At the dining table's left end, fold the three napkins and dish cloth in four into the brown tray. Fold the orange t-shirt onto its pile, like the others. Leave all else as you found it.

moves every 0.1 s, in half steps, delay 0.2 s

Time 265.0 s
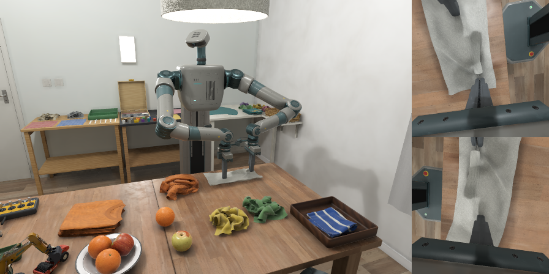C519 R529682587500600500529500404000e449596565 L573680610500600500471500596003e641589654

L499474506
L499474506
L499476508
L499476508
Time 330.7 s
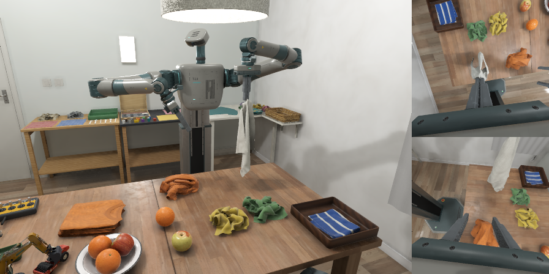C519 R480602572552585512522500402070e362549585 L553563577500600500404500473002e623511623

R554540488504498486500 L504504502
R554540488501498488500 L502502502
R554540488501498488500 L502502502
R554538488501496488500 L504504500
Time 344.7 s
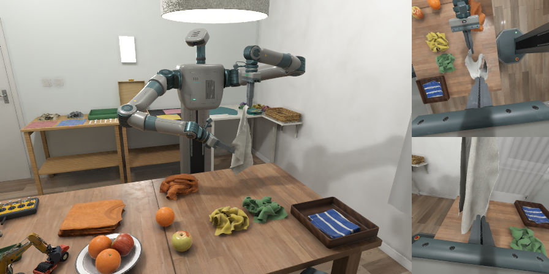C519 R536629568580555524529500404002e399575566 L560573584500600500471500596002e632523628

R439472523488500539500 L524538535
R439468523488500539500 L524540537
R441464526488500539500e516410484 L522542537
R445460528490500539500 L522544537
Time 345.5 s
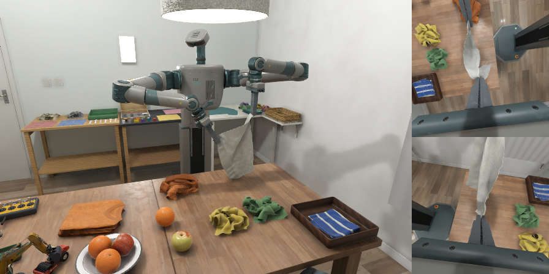C519 R516619576547587514529499404002e402544561 L568587596500600500471500596002e641532639

R465454524490500535500 L509532527
R469452525488500533500 L507530527e512514517
R471450525488500533500 L505530527
R473448523490500533500 L503530527
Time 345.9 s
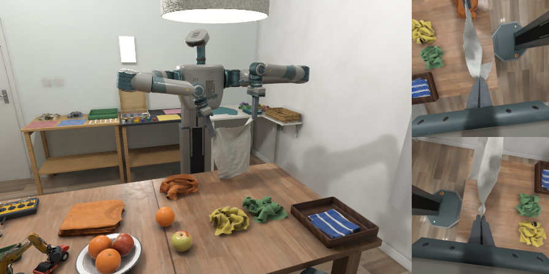C519 R510611580527596508529500404002e410530559 L571594600500600500471500596002e644535642

R475448523490500533500 L501530526
R477448522490500531500 L500526522
R484462516494500521500 L498516516
R491480509497500512500
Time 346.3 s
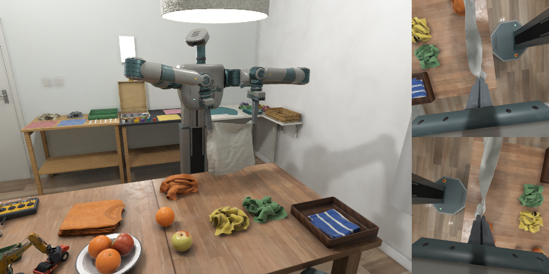C519 R505602584508600502529499404002e421517560 L571599605500600500471500596002e646538645

hold
hold
hold
hold
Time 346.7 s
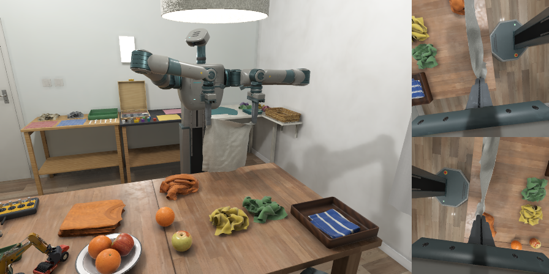C519 R504598585500600499529499404002e425514560 L571601606500600500471500596002e646539645

hold
L498498502
L496498500
hold
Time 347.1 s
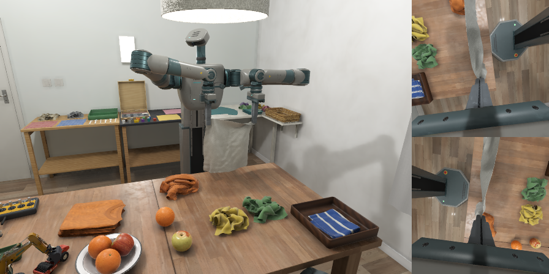C519 R504599585500600499529499404002e425514560 L571601606500600500471500596002e646539645

hold
hold
hold
hold
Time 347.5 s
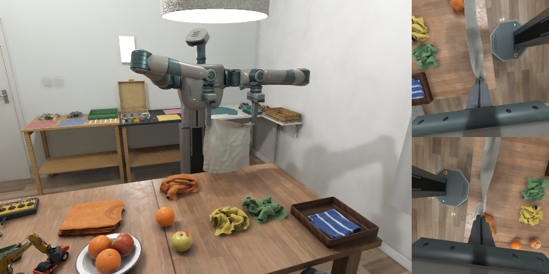C519 R504599585500600500529499404002e425514560 L571601606500600500471500596002e646539645

hold
hold
hold
hold
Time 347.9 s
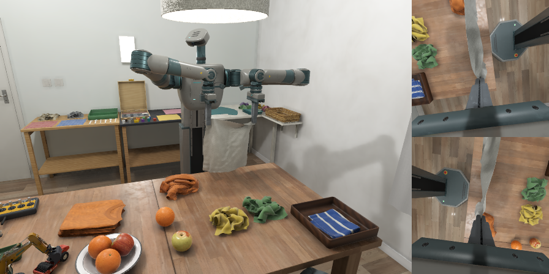C519 R504599585500600499529499404002e425514560 L571601606500600500471500596002e646539645

hold
hold
hold
hold
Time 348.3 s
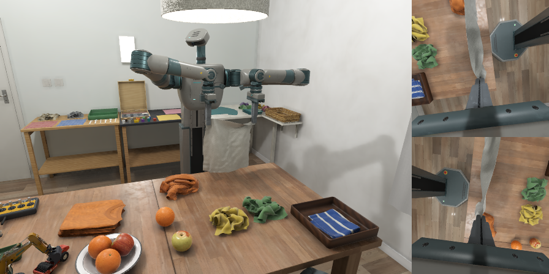C519 R504599585500600500529499404002e425514560 L571601606500600500471500596002e646539645

hold
hold
hold
hold
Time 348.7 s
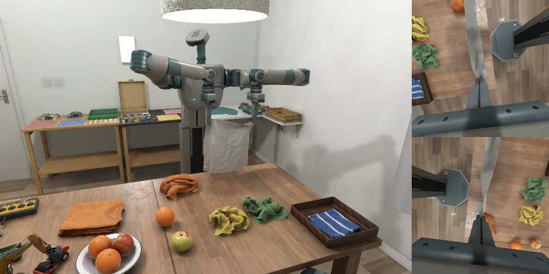C519 R504599585500600499529499404002e425514560 L571601606500600500471500596002e646539645

hold
hold
hold
hold
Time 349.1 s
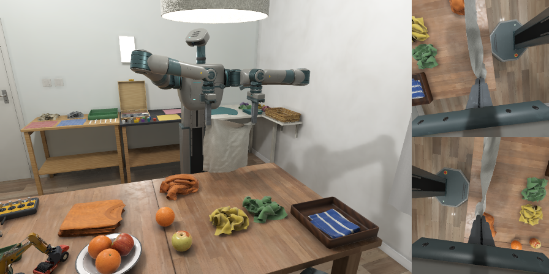C519 R504599585500600499529499404002e425514560 L571601606500600500471500596002e646539645

hold
R492506519504500500500 L494496521504500500500
R488516539508500503500 L488494539506500503500
R482522552510500503500 L486492553510500503500
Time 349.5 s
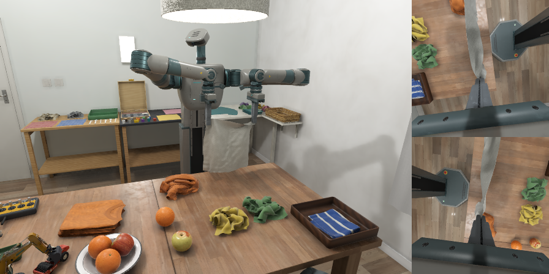C519 R504599587500600501529501404002e425514560 L571601607500600501471499596002e646539645

R482522556512500503500 L484494557512502503500
R482520554512500503500e505518494 L484494555512502503500
R482518552512500503500e506512497 L484496553512500503500
R482518550512500503500 L484498551512500503500
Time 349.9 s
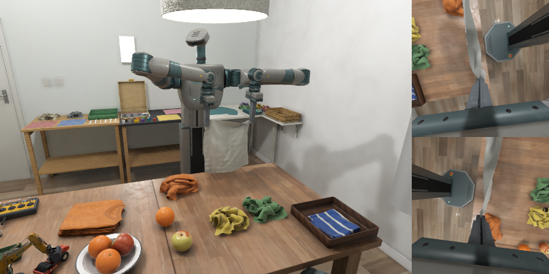C519 R501603595498600506529507405002e426517559 L569600616498600506471493596002e647538646

R484516551514500504500 L484498551512500503500
R482514552515500506500 L482500552514500504500
R482510554515500506500 L482502554515500506500
R482508556517500506500 L482506556517500506500
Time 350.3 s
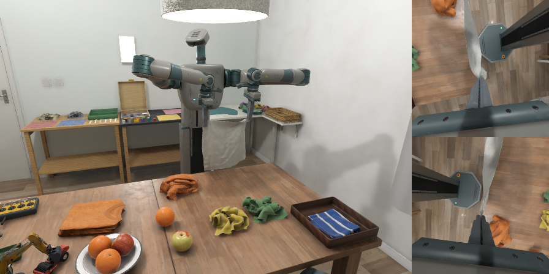C519 R498606605495599515529516406002e427520558 L566600625496599514471485595002e647538647

R482508554518500504500 L482508554519500506500e502506502
R485510547520500504500 L485510547519500506500e500512500
R486512535518500504500 L486514535517500506500e498514498
R492524521513500506500 L492526521514500504500
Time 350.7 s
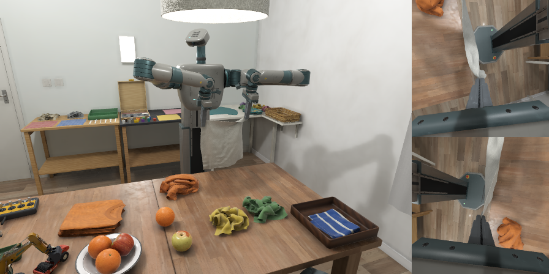C519 R496608613493597524528525407002e428524557 L564602633493597524472475593002e647540648

R495536511510500503500 L495538511510500503500
R497552506 L497550506
R498560502504500500500 L498558502
R498558502504500500500 L498558502502500500500
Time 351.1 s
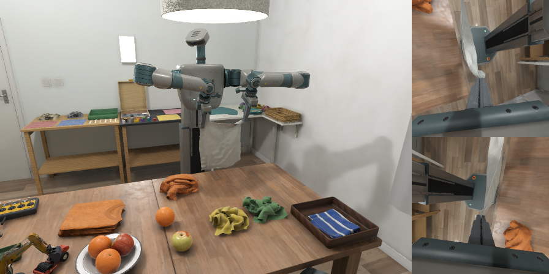C519 R495614615491595531528532409002e428530556 L563608636490595531473468591002e647545647

R498550500 L498550498
R501538490496500500500 L501536488498500500500
R506524479490500497500e508502501 L507524477492500497500
R512516461486500496500 L513516459486500496500
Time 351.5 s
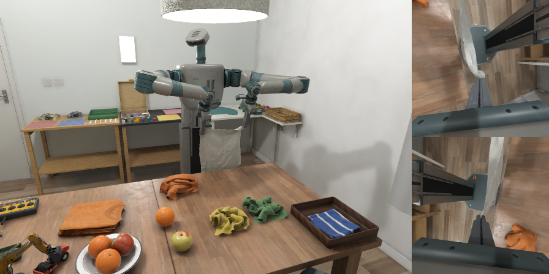C519 R495624614490594531528533410002e429538555 L563618635490595531473467590002e647551647

R516510447485500494500 L516512445485500494500
R517510440487500494500 L520510434485500494500
R517512436485500494500 L520512430485500494500
R517514440486500496500 L518514434484500496500e493498491
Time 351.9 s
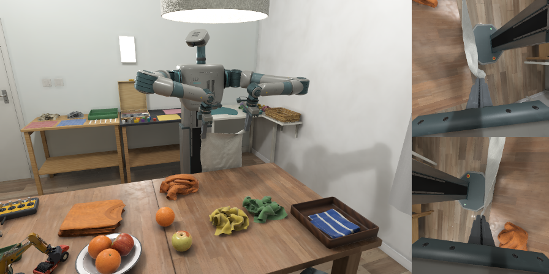C519 R498626607493597524528525408002e429537556 L566620626493597524472475593002e647552647

R516516443484500496500 L517516440484500496500
R516518447486500496500 L516518443484500496500
R516522447487500494500 L518522444487500494500
R516522447487500494500 L517524442487500494500
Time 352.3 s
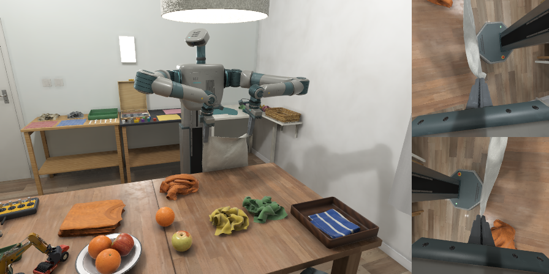C519 R502629595495599515529516406002e429537556 L570624614495599515471485595002e646552646

R514524447487500494500 L517526442487500494500
R514526447486500496500e504508498 L517528442486500496500
R514528447484500496500e508508499 L516530443484500496500
R516528445484500496500e510512499 L517530442484500496500
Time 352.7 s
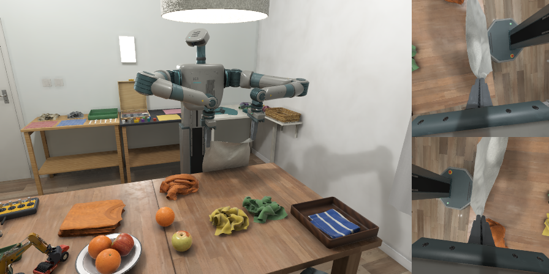C519 R504634585498600508529508405002e429539555 L573629603498600507471492595002e645554644

R518528446487500494500e504512498 L517530442487500494500
R516532445491500495500 L517532442490500497500
R516534445 L517536442
R516540445 L517540442
